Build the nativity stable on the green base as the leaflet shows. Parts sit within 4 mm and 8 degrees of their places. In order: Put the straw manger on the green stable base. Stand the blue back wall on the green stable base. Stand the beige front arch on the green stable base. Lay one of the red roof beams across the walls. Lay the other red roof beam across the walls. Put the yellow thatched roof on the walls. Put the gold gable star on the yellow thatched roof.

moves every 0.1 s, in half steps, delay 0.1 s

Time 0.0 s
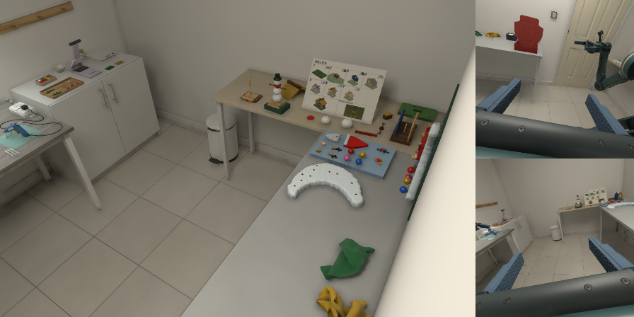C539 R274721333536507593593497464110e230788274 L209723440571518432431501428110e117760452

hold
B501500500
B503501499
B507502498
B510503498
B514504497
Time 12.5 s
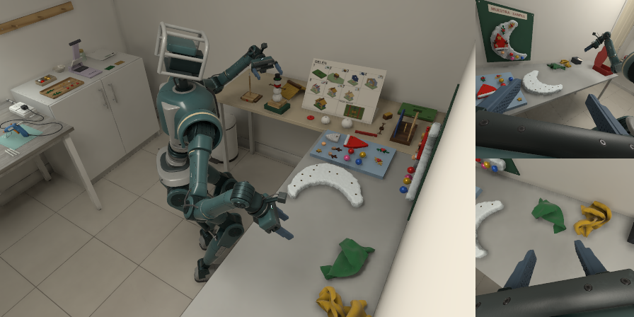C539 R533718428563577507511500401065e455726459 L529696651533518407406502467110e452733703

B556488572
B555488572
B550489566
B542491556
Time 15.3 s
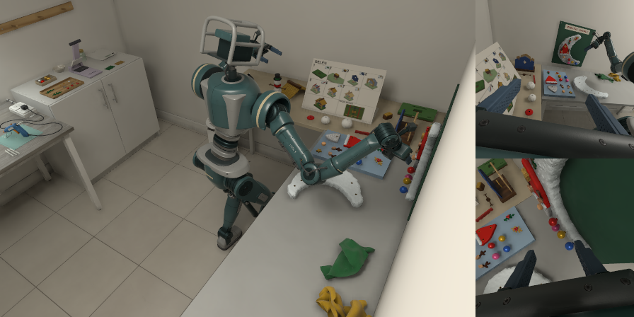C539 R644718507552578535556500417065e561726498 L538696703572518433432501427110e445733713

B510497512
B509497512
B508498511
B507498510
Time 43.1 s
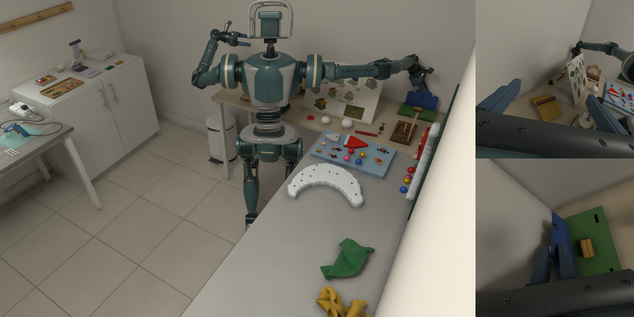C539 R751753689556582493447529420015e664695644 L508697769598518491491501400110e429733720

hold
hold
R500484500
R499468498
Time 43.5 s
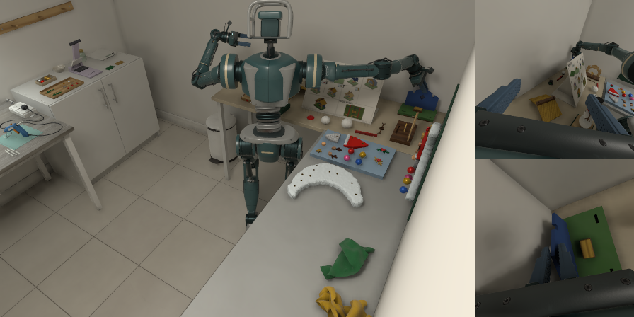C539 R751753689556582493447529420015e664695645 L508697769598518491491501400110e429733720

R496458498500498500500
R495458496500496500535
R490462488497490499500
R485470476496482498500
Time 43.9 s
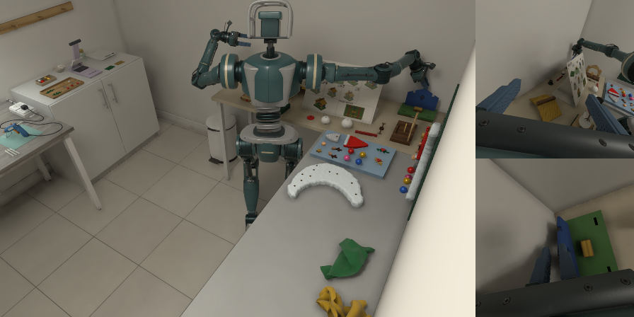C539 R750745688556583494448529419018e663700642 L508697769598518491491501400110e429733720

R481476462494474499500
R475478450492466498500
R468480438490456499500
R460482426489448498500
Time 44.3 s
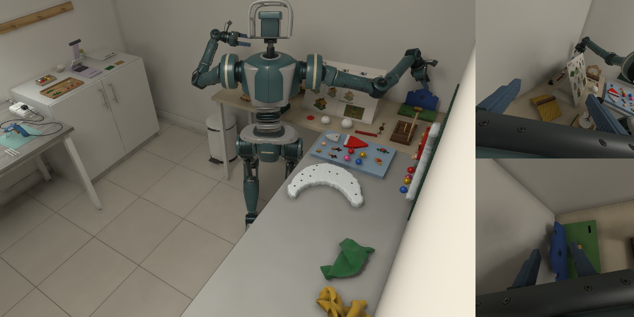C539 R746740681557582501464526410050e660716634 L508697769598518491491501400110e429733720

R456488419489442498500
R451492415486440497500
R451496415486438497500
R449500416486438497500
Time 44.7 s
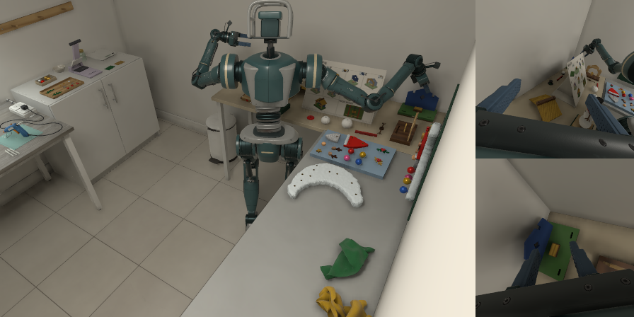C539 R737737665555582517502519402050e651730622 L508697769598518491491501400110e429733720

R449504416487438499500
R449504416487438499500
R449508416487438499500
R449514416487440499500
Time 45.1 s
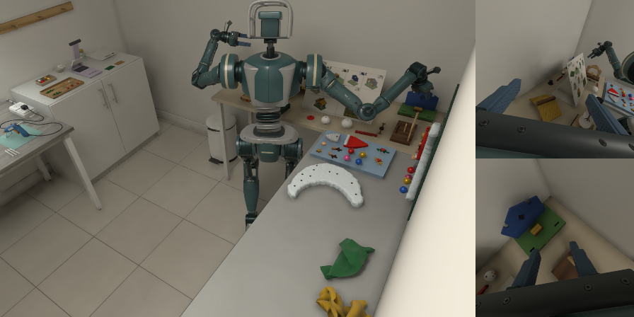C539 R726737647546583532544510411050e642735611 L508697769598518491491501400110e429733720

R450518418487442499500
R456520426489446498500e474498467
R466518446492458498500e482498479
R476514463493470500500
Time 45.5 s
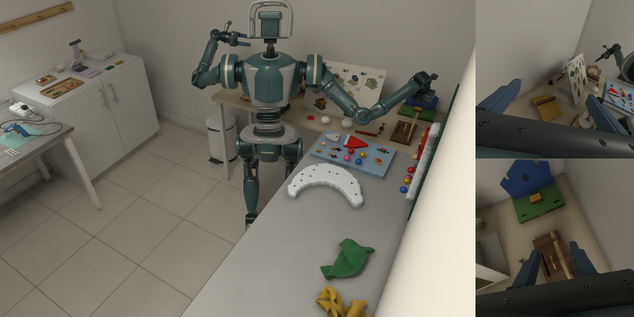C539 R716740631533585541577502436050e635734603 L508697768598518491491501400110e429733720

R487506480496484500500
hold
hold
hold
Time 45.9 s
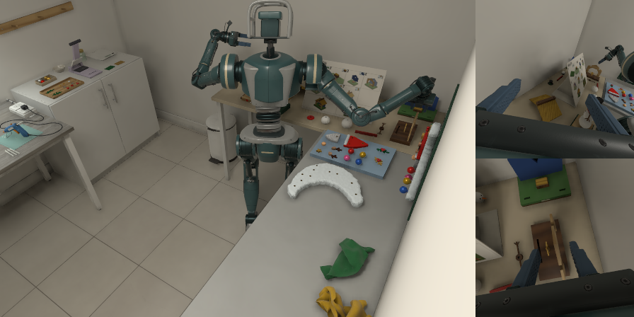C539 R713742625527586543585500447050e633734601 L508697768598518491491501400110e429733720

hold
hold
R504512507500500500479
R509524514
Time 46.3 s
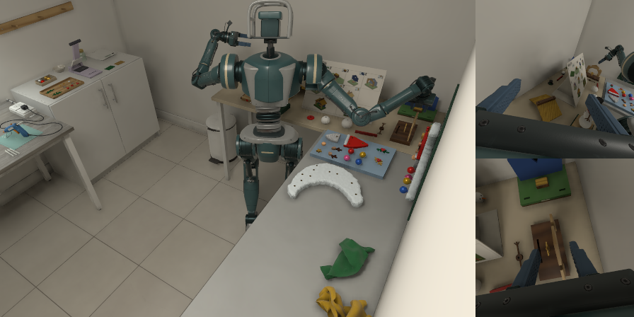C539 R713742625527586543585500447050e633734601 L508697769598518491491501400110e429733720

R512536519
R511542521
R508544516
R504544507
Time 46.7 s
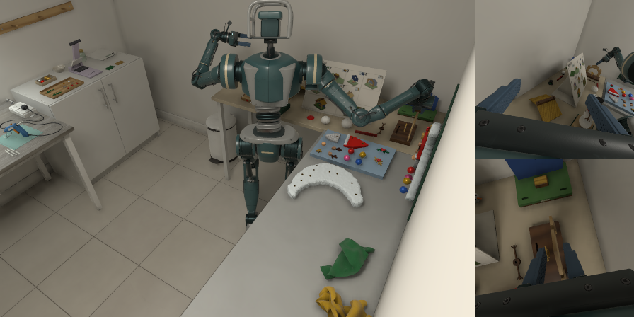C539 R715749629527586543585500447029e633736602 L508697769598518491491501400110e429733720

R501538502
R500530500
R500516500
hold
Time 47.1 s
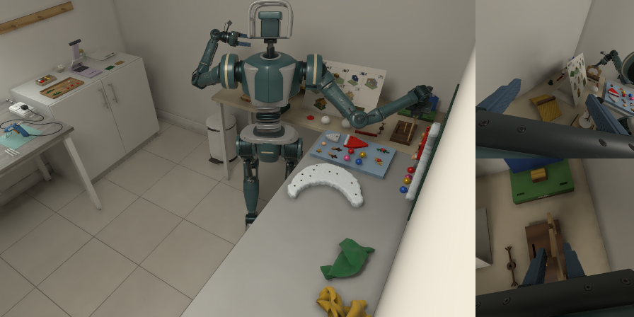C539 R715757630527586543585500447029e631739603 L508697769598518491491501400110e429733720

hold
R500500500500500500471
hold
hold
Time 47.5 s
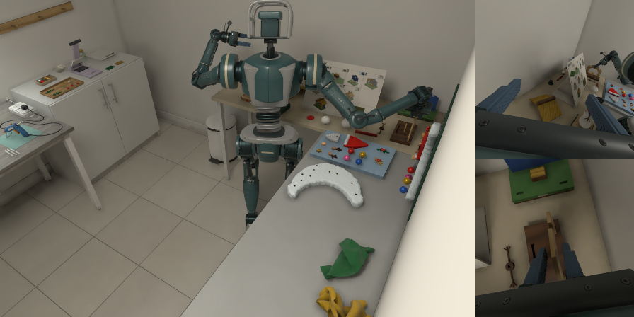C539 R715757630527586543585500447022e631739603 L508697769598518491491501400110e429733720

hold
hold
hold
R500492500
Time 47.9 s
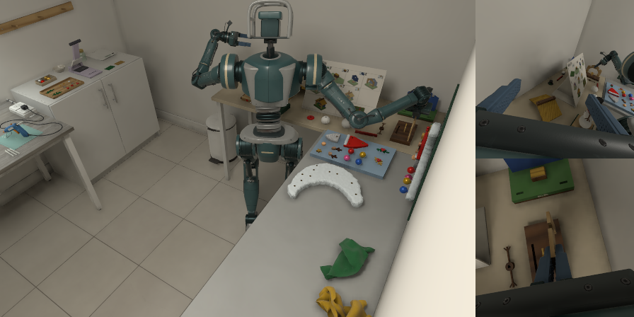C539 R715757630527586543585500447005e631739603 L508697769598518491491501400110e429733720

R500478500e507496503
R500466500e511492502
R500462500
R500472500
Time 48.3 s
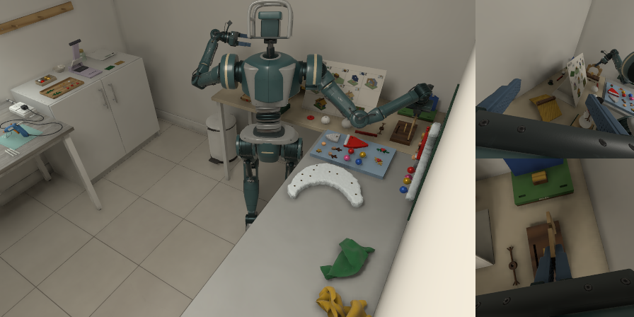C539 R715752630527586543585500447005e632738603 L508697769598518491491501400110e429733720

R500486500
hold
hold
hold
R504488507500510500500
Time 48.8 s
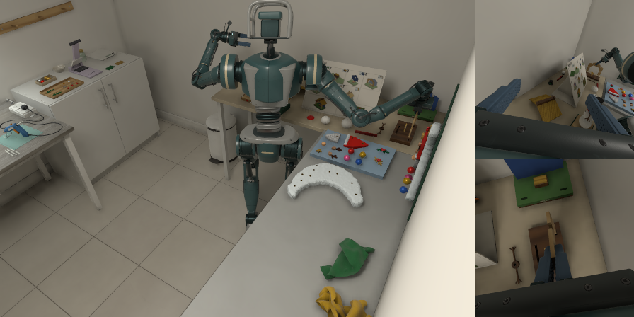C539 R715750630527586543585500447005e634736603 L508697769598518491491501400110e429733720

R511472517497522499500
R520452528496536498500
R524440534494546499500
R530436543494554499500
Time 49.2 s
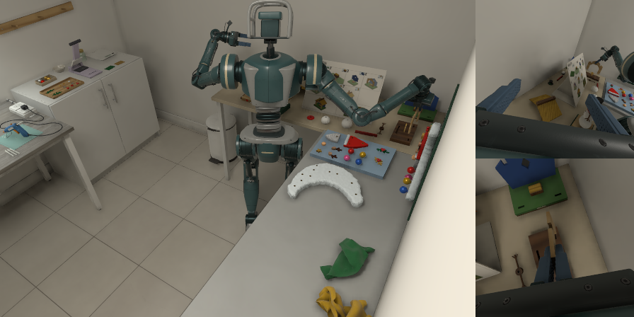C539 R717744633533587537576499435005e635735604 L508697769598518491491501400110e429733720

R532438551494558499500
R535452556493560497500e547470541
R540466562493562497500e550466549
R541480569494562499500e552456552
